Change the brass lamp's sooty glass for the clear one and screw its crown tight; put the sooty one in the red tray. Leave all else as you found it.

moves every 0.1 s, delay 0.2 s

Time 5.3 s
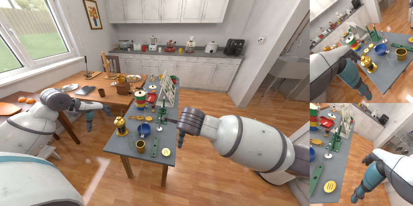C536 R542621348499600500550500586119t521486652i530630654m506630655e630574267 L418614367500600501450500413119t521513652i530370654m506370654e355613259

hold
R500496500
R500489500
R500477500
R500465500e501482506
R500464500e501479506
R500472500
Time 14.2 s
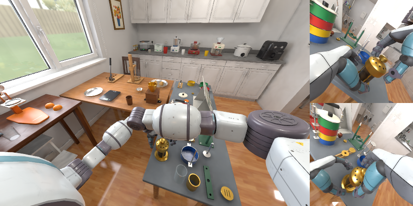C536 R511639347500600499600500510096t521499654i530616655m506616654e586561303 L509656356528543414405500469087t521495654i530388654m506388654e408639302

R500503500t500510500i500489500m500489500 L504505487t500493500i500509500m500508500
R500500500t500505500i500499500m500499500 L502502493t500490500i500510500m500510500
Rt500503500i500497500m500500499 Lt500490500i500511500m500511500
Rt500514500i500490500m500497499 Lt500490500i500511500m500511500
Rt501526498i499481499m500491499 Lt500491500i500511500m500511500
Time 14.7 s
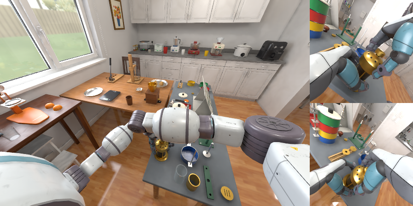C536 R511642347500600500600500510077t522510654i530607655m506607655e585566302 L511659349528543414405500469068t522487654i530399654m506398655e407641296

Rt501526497i499480499m500490499 Lt500491500i500511500m500511500
Rt502530496i499476498m500487499 Lt500502500i500499500m500500499
Rt502531495m500487498 Lt501489498i500505498m500502498
Lt501476495i500512497m500505497
Rt501531495 Lt502469493i500519496m500509498
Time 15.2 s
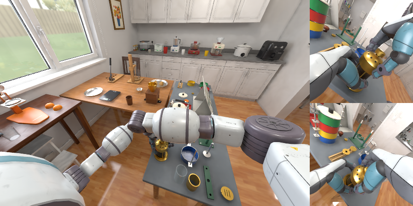C536 R511642347500600500599500510072t522512654i530605655m506605654e585566302 L511659348528543414405500469053t522481654i530408655m506407655e407642296

Lm500510498
Lt502469493i499523495m500513497
hold
hold
hold
R500502500500496500500e503505497
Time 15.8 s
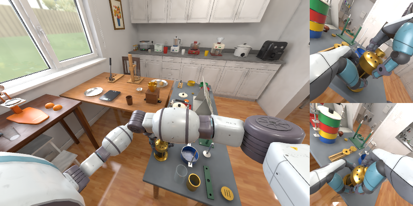C536 R511642347500600500599500510072t522511653i530604655m505604654e585566302 L511659348528543414405500469049t521478653i529410654m506408654e407642296

R500504500500488500500e507510494
R500504500500471500500e518498492
R501504501499454501500e531482490
R501504501499444501500e541473486
R501504500500441501500t499532495m502490499e545470482
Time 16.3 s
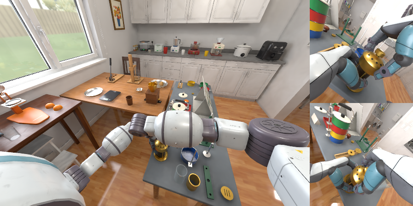C536 R511642348500600500593500536072t523511653i529604655m505604654e588567301 L511659349528543414405500469049t521478653i529410654m505408654e407642296

R501504500500441501500e547467478
R502504501500441501500t500530496i500482498m501491499e546467474
R502504501499441501500t501523498i500486499m501494500e544468472
R502504501499442501500t501519499i500490499m500496500e538468473
R502504501499445502500t501516500i500493500m500498500e525465480
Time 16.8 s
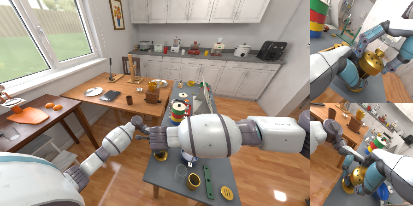C536 R510642348501600500518499598073t520509653i530602654m506603654e608550293 L511659349528543414405500469049t521478653i529410654m505408654e407642296

R502504502498449502500t500513500i500495500m500499500e512456489
R502504503499459502500t500513500i500496500e497455499
R501503503499471501500t500517500i500493500m500498500e489461505
R501503503499480501500t500521499i499491500m500497500e483466508
R501503502499483501500t500522499i499490500m500496500
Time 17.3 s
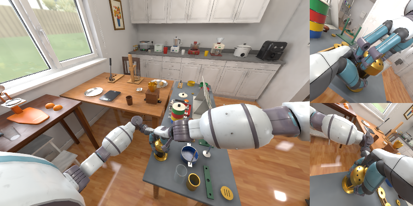C536 R510642347501600500438500579074t521508653i530603654m506603654e617530286 L511659349528543414405500469049t521478653i529410654m505408654e407642296

R501503502500484501500t501523499
R500503502500484501500i500489499
R499503503500483500500t500521499
R500503505501483500500m501495499e425446521
R500502505501482500500e443467514 Le503503498
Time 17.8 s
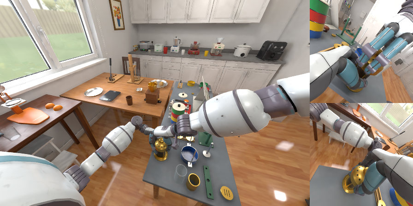C536 R510642347500600500418500557073t521509653i530603655m506603654e604510291 L511659349528543414405500469049t521478653i529410654m505408654e407642296

R500502504500482501500e469490509
R502503503499481501500e487502506
R502502503500481501500t499520499i499491499m500497500e495507505
R501502503500481500500e497509505
R500502504500474500500e496513507
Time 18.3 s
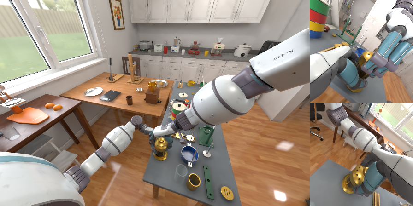C536 R510642347500600500404500528073t523509653i531603655m506603654e580494297 L511658349528543414405500469049t521479653i529410654m505409654e407642296

R499502503500461501500e500524510
R498502504500450501500e502535513
R498502503500445501500t497519499e506547514 Le500502500
R498504501499442501500e506557514
R499500503500442500500t498519499i499490500m500497499e502558513
